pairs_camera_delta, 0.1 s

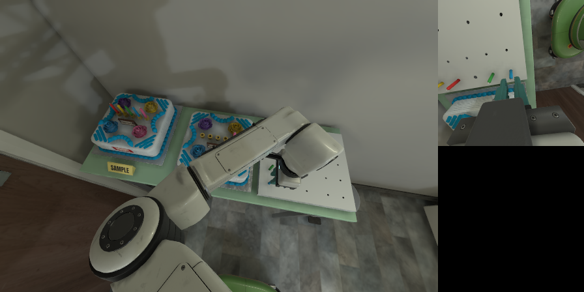R 185 104 508, 0 44 90, -18 88 -43, 16. Base. Head 10 64. Camera 579, 0 -44 -90

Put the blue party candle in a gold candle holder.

position x=+0 y=+1 z=+3 | base forward=+0 left=+0 turn_left=+0.0
